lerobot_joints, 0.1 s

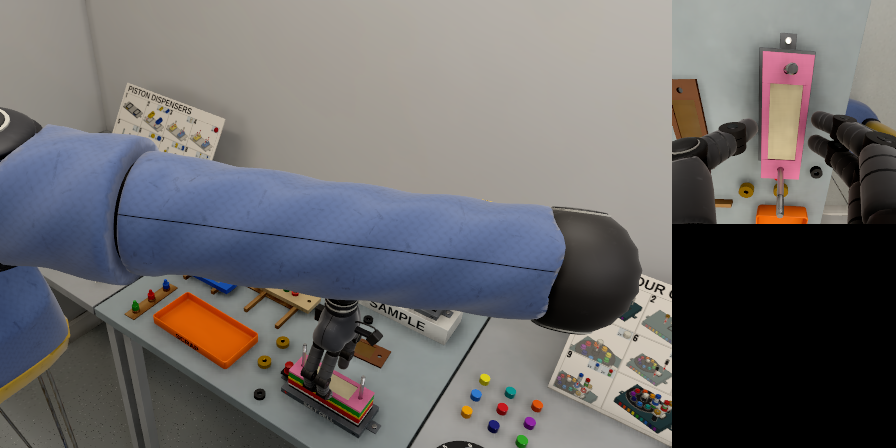R joints 89 64 -121 123 -63 -16 -35, 524 -396 86, -2 1 -100, -100 0 2, 59, tips 0 -42 177, 15 40 178, -15 40 178. Torso joints 905. Base. Camera -131 -750 948, 72 41 -56, 54 -84 7
{"j1.pos": 89.5, "j2.pos": 64.4, "j3.pos": -120.8, "j4.pos": 122.9, "j5.pos": -63.4, "j6.pos": -15.9, "j7.pos": -35.2, "grip.pos": 39, "thumb_x.pos": 0.0, "thumb_y.pos": -41.8, "thumb_z.pos": 176.8, "index_x.pos": 15.2, "index_y.pos": 40.2, "index_z.pos": 177.9, "middle_x.pos": -15.2, "middle_y.pos": 40.0, "middle_z.pos": 178.1, "t1.pos": 905.1, "forward.pos": 0.0, "left.pos": 0.0, "turn_left.pos": 0.0}

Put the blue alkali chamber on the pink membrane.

{"j1.pos": 92.3, "j2.pos": 64.2, "j3.pos": -118.8, "j4.pos": 125.4, "j5.pos": -67.5, "j6.pos": -13.5, "j7.pos": -31.7, "grip.pos": 39, "thumb_x.pos": 0.0, "thumb_y.pos": -41.7, "thumb_z.pos": 176.8, "index_x.pos": 15.2, "index_y.pos": 40.7, "index_z.pos": 178.0, "middle_x.pos": -15.2, "middle_y.pos": 40.1, "middle_z.pos": 178.2, "t1.pos": 905.0, "forward.pos": 0.0, "left.pos": 0.0, "turn_left.pos": 0.0}
